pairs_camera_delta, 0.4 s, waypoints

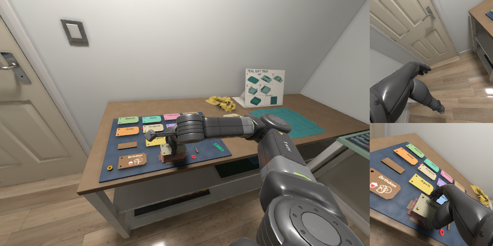R -57 103 517, -13 78 62, -29 -63 72, 53, tips 15 13 125, 24 81 125, 7 81 125, -10 43 56, -22 42 51. L -571 160 -7, -10 78 61, 60 54 -59, 96, tips 15 12 123, 21 -106 124, 4 -106 125, -13 -107 122, -28 -104 102. Base. Head -38 30. Camera 470, 11 -78 -61

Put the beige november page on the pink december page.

R: position x=+0 y=+3 z=+2 rotation rx=-0.1 ry=-0.1 rz=+0.1 grip=-14 thumb thumb_x=+1 thumb_y=+18 thumb_z=-2 index index_x=-1 index_y=-9 index_z=-1 middle middle_x=+0 middle_y=-8 middle_z=-1 ring ring_x=+0 ring_y=+0 ring_z=+0 little little_x=+0 little_y=+0 little_z=+0 | L: position x=+0 y=+0 z=+0 rotation rx=+0.0 ry=-0.1 rz=+0.0 | base forward=+0 left=+0 turn_left=+0.0
